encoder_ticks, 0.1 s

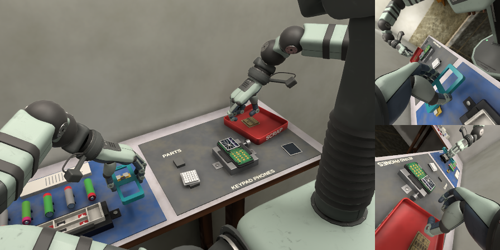R joints 129 41 55 90 40 -50 -109, 500 -152 61, 1 3 -100, 0 100 3, 26, tips 13 12 91, 13 66 91, 5 37 62, -8 34 55. L joints 148 59 47 111 52 -51 -113, 402 223 79, 0 1 -100, 0 100 1, 46, tips 13 -9 105, 17 -67 105, 3 -68 106, -11 -68 102. Torso joints 528. Base. Camera -126 277 569, 76 -31 -57, -43 -90 -8
3513,2510,2675,3075,2508,1476,803,26,13,12,91,13,66,91,5,37,62,-8,34,55,3735,2715,2579,3307,2635,1467,757,46,13,-9,105,17,-67,105,3,-68,106,-11,-68,102,528,0,0,2048

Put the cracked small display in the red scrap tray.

3509,2513,2727,3172,2489,1550,895,26,13,12,91,13,66,91,5,37,62,-8,34,55,3735,2714,2579,3307,2634,1467,757,31,12,-24,103,17,-60,105,4,-62,105,-10,-66,102,528,0,0,2048
